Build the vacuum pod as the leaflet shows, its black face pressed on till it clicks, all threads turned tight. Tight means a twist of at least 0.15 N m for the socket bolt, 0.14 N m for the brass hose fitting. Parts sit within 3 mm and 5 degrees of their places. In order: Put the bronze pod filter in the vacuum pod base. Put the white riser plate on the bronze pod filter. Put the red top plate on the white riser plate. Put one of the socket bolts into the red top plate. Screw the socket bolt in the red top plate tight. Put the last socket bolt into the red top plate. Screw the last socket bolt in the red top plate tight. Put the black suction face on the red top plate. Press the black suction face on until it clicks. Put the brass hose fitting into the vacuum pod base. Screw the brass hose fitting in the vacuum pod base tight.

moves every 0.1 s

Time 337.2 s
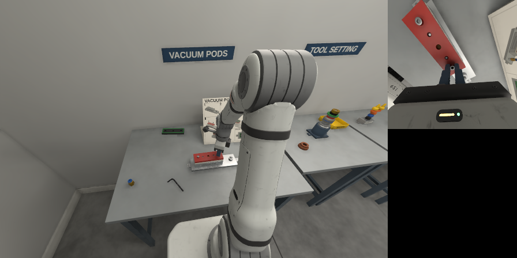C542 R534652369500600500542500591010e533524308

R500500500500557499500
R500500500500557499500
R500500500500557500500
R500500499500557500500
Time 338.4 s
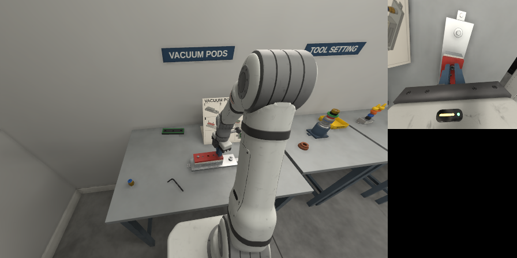C542 R534652370500600500535500406010e533524308

R499500500500533500500
R499500500500527500500
R499500500500522500500
R499500500500516500500
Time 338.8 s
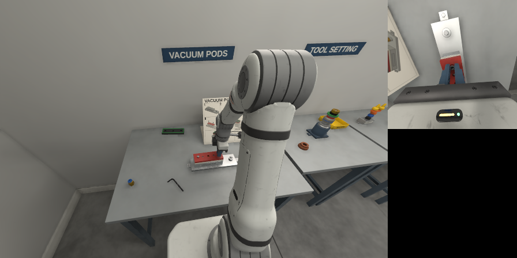C542 R534652369500600500501500400010e533524308

R500500500500511500500
R500500500500507501500
hold
hold
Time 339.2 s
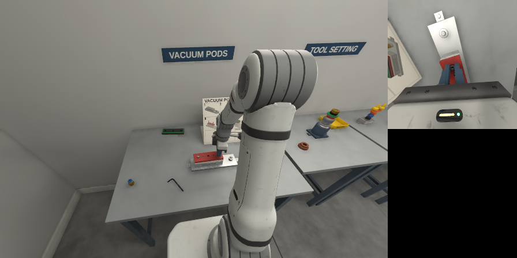C542 R534652369500600500493500400011e533524308

hold
hold
R500501500
hold
hold
R500501500500500500513
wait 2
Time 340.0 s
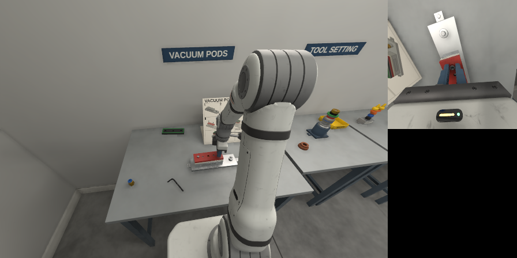C542 R534652369500600500493500400019e533524308

hold
hold
hold
R500492500500500500540
R497484502500500500540
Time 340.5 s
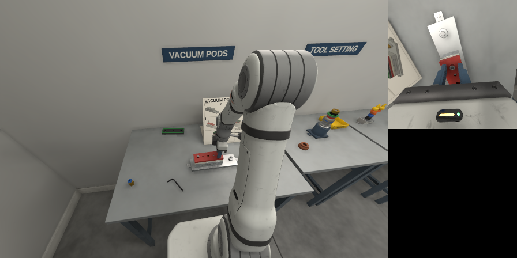C542 R534652369500600500493500400032e533523307

R488479510500500500540
R476480521500499500532
R464489532
R457498538499499500500
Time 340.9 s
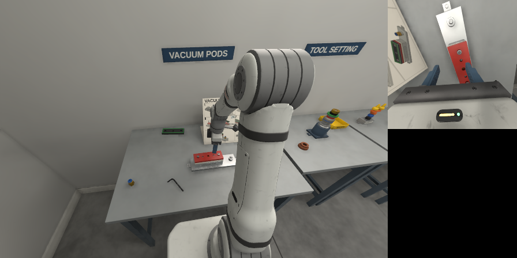C542 R525644377500600500494500400068e530523307

R453506541500498500500
R453509542500498500500
R453511541500498500500
R453511542
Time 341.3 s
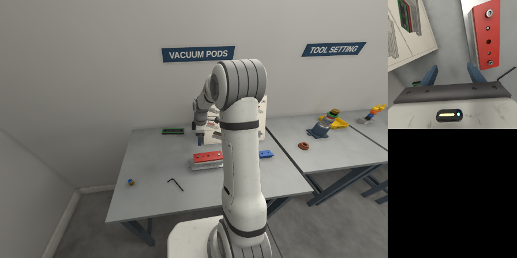C542 R506647394501600499497499400073e521532322

R453511542501498501500
R453511541501498501500
R453511541501498501500
R453512542500498500500
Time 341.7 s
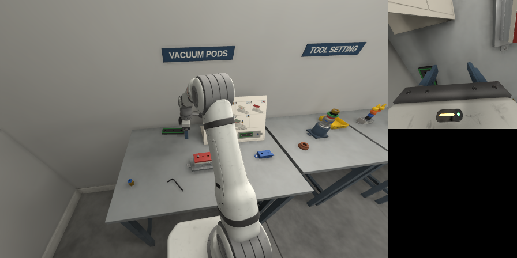C542 R486652411500600500499500400073e511544336

R454513541500498500500
R455515540
R460517536501499501500
R466519530501498501500
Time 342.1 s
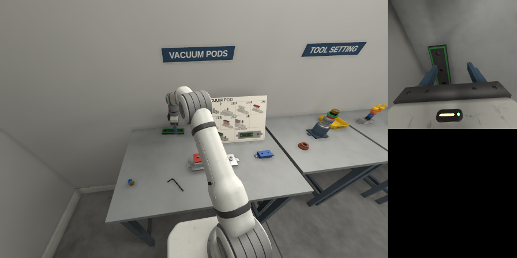C542 R468658427501600499501499400073e500563348

R479519519
R489516510
R497509503
hold
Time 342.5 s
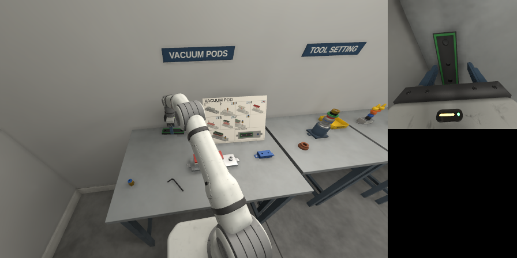C542 R461664432500600500503500400073e496574352

hold
hold
hold
hold
R500502504
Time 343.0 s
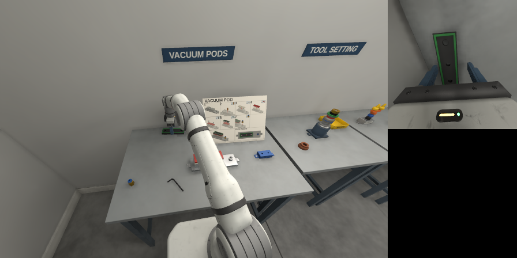C542 R461664432500600500503500400073e496573352

R500505507500501500500
R500512507
R500515504
R500514502
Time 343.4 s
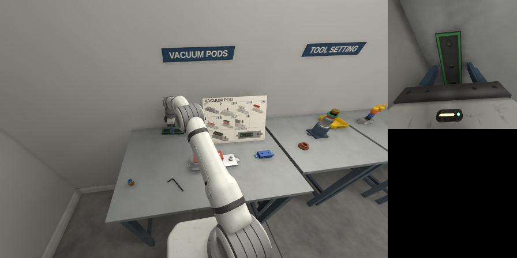C542 R461669435500600500502500400073e496578354

R500510501500500500460
R500505500500500500460
R500501499500500500460
R500500499500500500460
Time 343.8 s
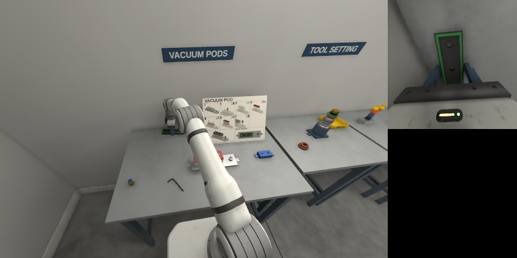C542 R461671435500600500502500400055e496580355

R500500500501500500460
R500500500501500500490
R500500500500500500490
R500500500500500500490
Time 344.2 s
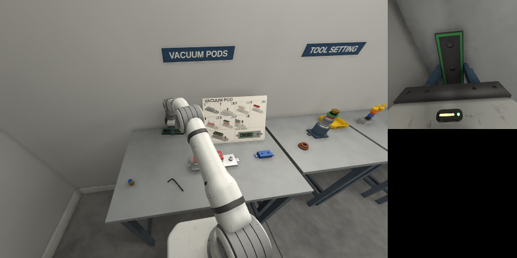C542 R461671435500600500502500400053e496580355

R500500500500500500500
hold
hold
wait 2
R500491500
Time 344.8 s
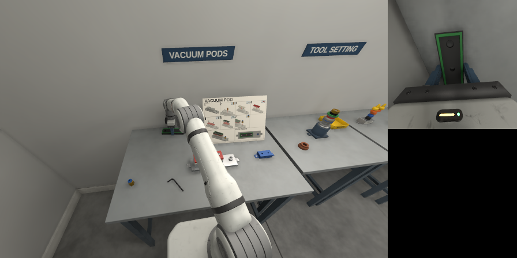C542 R461671435500600500502500400053e496580355

R501481499
R504466494
R508456486500499500500
R516455473500498500500
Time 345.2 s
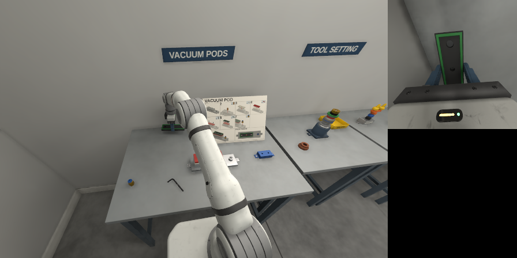C542 R464657431500600501503501400053e498570351

R524462461500497500500
R530473452
R532482447499498500500
R533490445499497500500
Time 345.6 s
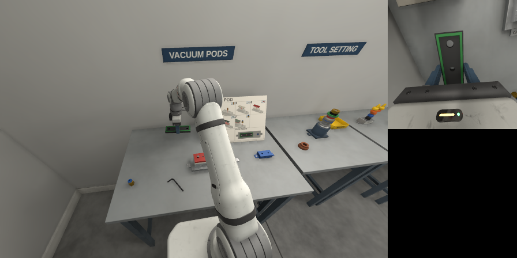C542 R474647414499600501506501400053e505547336

R535493446499497499500
R536494446499498499500
R537494447499498500500
R540494449500497500500
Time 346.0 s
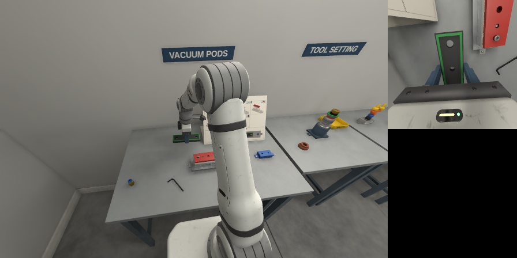C542 R489645392500600500509500400053e514532320

R543495452500497500500
R546495457499498499500
R549496462499498499500
R548502469
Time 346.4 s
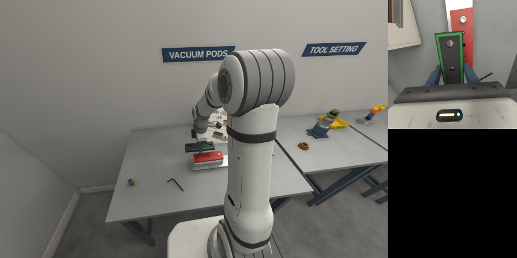C542 R510643373500600500514500401053e524523306

R543510475500498500500
R527516486
R512518495
R503512499
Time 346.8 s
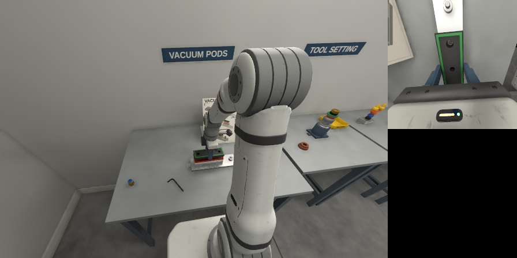C542 R520649367500600500515500401053e528522304

hold
hold
hold
hold
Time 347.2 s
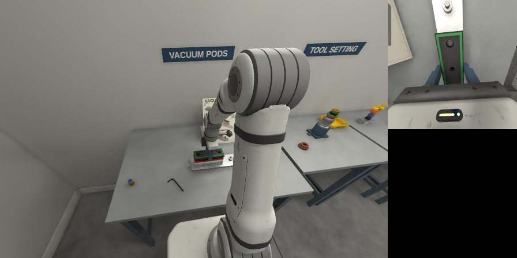C542 R520650367500600500515500401053e528522304

R500501501
R500502501
R500504501
R500504500
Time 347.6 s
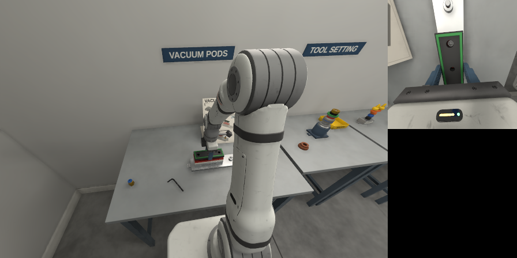C542 R520651368500600500515500401053e528523305

R500505499
R500507499
R500508500
R500509500
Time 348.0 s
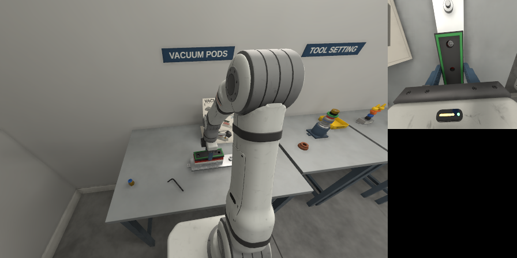C542 R520652368501600501515501401054e528523307

R500512500
R500514500
R500517500
R500500501
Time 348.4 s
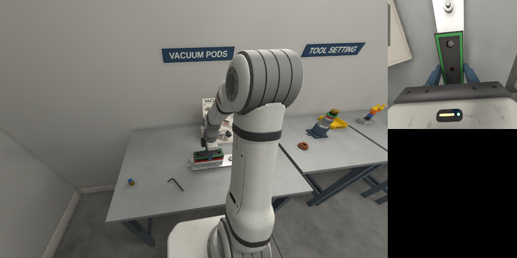C542 R520652369501600501515501401053e527523308

hold
R500500501500500500500
hold
hold
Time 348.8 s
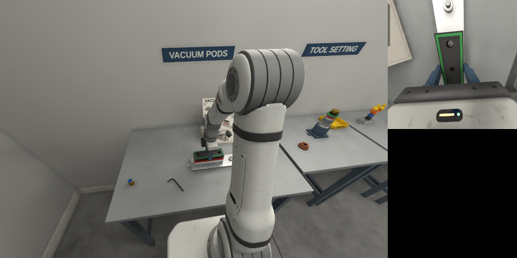C542 R520651368501600500515500401053e528523306

hold
R500504499
R500507499
R500510499
R500513499
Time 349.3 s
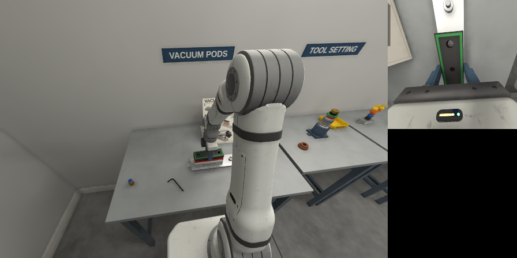C542 R520652368501600501515501401053e528523307

R500515499
R500517499
R500518499
hold
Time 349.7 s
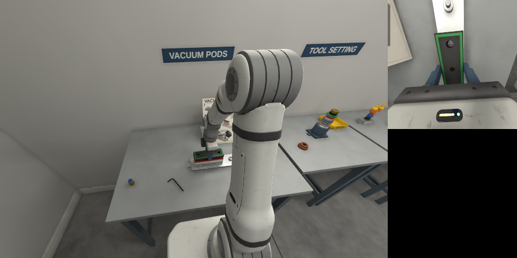C542 R520652369501600501515501401054e527523308

hold
R500518499
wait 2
R500514499
R500510499
